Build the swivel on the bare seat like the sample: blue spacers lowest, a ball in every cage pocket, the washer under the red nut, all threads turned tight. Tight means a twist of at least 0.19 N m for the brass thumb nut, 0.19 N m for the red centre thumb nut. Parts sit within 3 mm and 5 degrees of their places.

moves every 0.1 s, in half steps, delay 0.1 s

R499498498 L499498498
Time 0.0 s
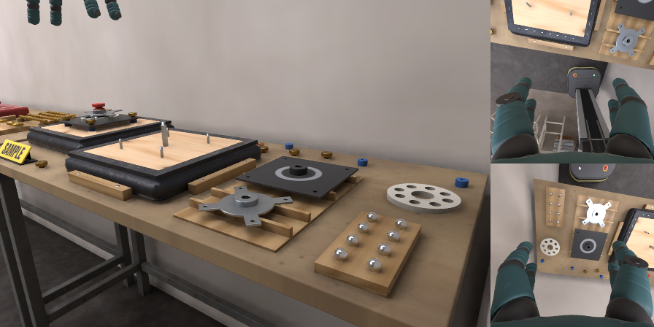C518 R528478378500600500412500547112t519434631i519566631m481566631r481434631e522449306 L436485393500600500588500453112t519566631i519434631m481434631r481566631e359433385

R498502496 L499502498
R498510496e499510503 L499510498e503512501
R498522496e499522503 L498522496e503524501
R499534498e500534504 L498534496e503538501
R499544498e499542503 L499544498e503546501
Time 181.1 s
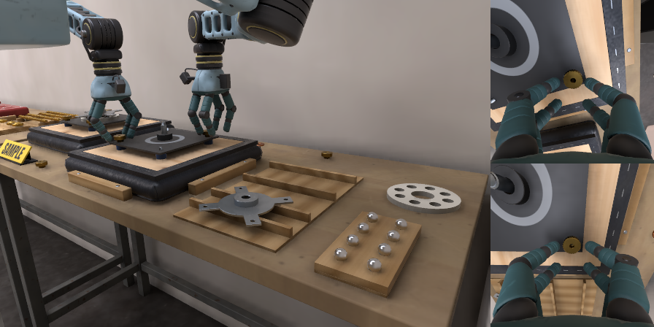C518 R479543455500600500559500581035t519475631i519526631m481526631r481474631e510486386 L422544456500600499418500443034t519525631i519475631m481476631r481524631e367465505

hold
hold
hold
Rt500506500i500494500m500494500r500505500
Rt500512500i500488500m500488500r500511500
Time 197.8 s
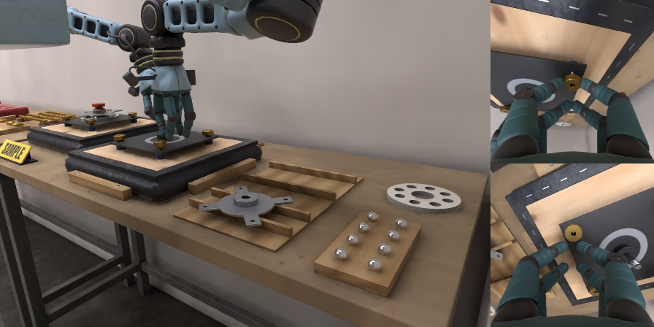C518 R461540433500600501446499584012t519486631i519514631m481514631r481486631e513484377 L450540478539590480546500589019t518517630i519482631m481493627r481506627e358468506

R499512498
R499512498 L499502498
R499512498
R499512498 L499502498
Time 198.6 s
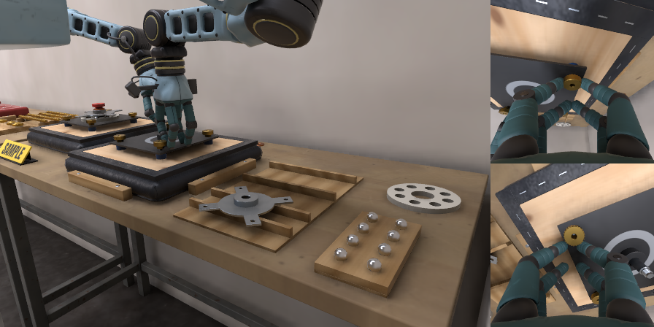C518 R461544433500600500446500584012t519486631i519514631m481514631r481486631e512486376 L450542478539590480546500589019t518517631i519482631m481493627r481506627e358469506

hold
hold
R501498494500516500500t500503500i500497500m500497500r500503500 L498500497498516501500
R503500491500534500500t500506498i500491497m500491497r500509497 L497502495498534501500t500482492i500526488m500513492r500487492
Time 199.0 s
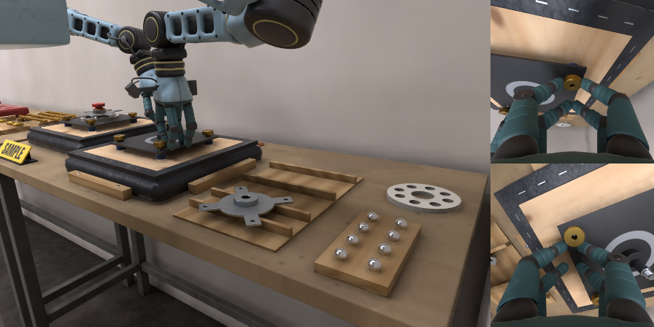C518 R461545433500600501447499585012t519486631i519514631m481514631r481486631e512486376 L450542478539590480547500588019t518518631i519483631m481493627r481506627e358469505

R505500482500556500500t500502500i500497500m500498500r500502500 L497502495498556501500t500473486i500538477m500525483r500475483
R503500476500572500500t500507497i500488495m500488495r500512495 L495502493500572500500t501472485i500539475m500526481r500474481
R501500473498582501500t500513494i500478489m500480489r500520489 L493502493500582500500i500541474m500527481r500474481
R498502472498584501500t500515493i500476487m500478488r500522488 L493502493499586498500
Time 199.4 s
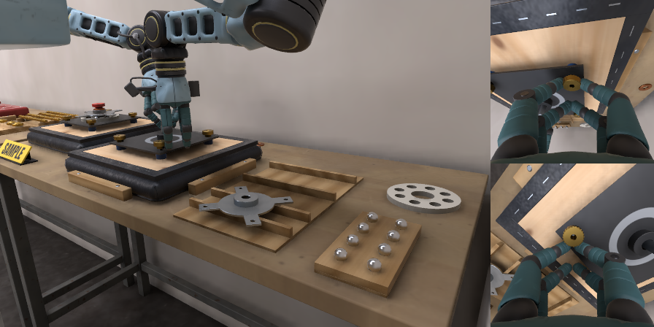C518 R462545430500600501481499598001t519492629i519509630m481507629r481493629e512487373 L450542477528590467575501566017t519516630i519483631m481494626r481504626e361470505

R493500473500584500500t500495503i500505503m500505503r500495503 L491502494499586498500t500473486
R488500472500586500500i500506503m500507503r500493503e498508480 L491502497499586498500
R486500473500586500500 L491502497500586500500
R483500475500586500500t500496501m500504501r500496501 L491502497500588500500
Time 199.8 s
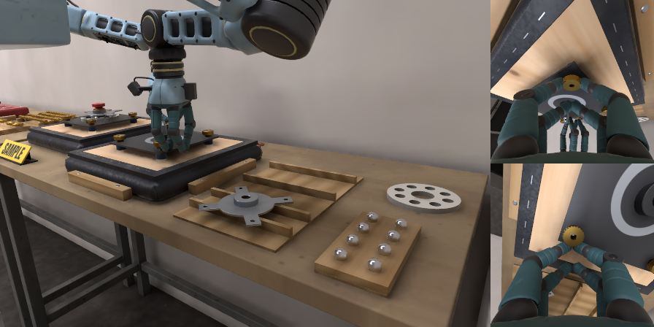C518 R462545426500600500534500594003t519491631i519510631m481509631r481491631e511489368 L448542476507590457598501518017t519516629i519483631m481495626r481504626e369472504

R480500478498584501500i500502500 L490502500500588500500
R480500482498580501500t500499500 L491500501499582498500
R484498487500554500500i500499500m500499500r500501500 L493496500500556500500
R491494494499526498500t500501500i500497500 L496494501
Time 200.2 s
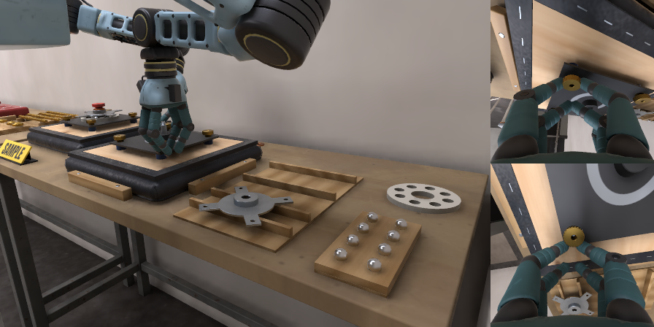C518 R459545422499600500576500565009t519488631i519514631m481512631r481488631e510492365 L446542476485590458594501467017t519516629i519483631m481495626r481504626e379473501

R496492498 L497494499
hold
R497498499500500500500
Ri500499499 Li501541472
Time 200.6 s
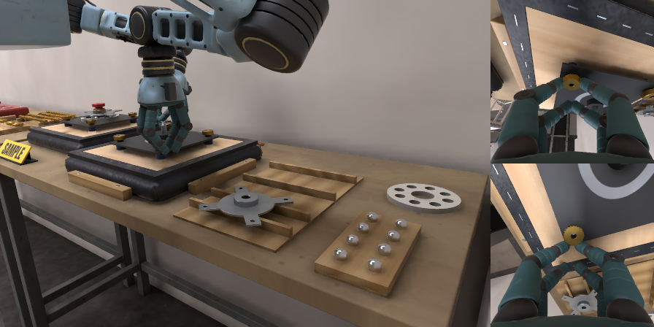C518 R458544422500600500581500559006t519489631i519511631m481511631r481489631e510493366 L446542476481590460592501460017t519516629i519482631m481495626r481504626e382472500

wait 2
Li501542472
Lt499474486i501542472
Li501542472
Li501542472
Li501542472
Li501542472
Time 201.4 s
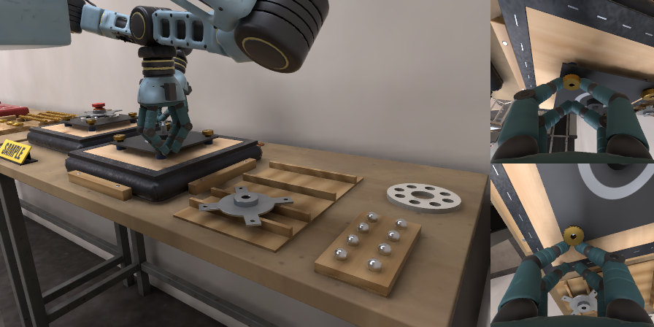C518 R458544422500600500580500559006t519489631i519511631m481511631r481489631e509493366 L446542476481590460592501460017t519516629i519483631m481495626r481504626e382472500

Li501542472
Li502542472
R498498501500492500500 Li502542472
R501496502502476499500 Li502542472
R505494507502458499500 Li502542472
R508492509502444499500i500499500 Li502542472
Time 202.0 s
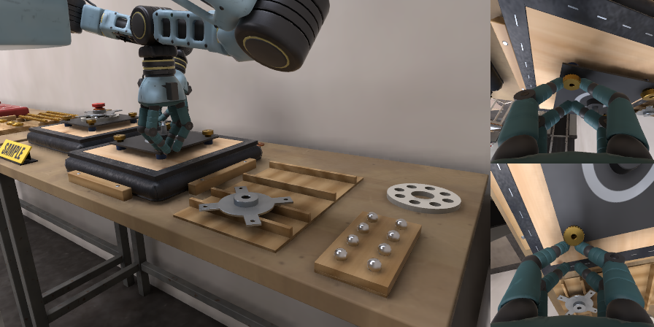C518 R459544422500600500575500566006t519489631i519511631m481511631r481489631e510493366 L446542476481590460592501460017t519516629i519483631m481495626r481504626e382472500

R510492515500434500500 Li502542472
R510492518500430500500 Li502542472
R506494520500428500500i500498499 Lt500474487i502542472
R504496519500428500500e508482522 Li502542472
